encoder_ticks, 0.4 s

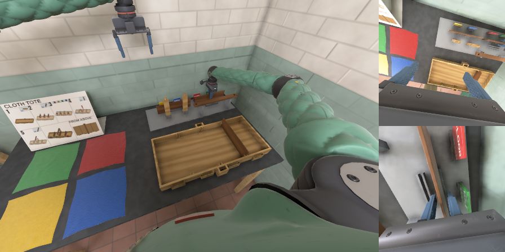R joints 75 48 -89 64 85 -76 -74, 937 -512 68, 0 0 -100, 100 2 0, 26. L joints 107 23 -90 90 -75 97 -112, 796 -27 508, 0 0 -100, 0 -100 0, 110. Torso joints 776. Base. Head -20 48. Camera 141 -31 712, 62 -23 -75, -34 -94 0
2901,2589,1041,2777,3012,1181,1207,26,3267,2312,1025,3072,1199,3146,771,110,776,0,0,2048,1820,2594

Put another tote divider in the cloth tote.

2901,2587,1041,2775,3013,1180,1206,4,3267,2312,1025,3071,1199,3146,770,110,776,0,0,2048,1819,2593
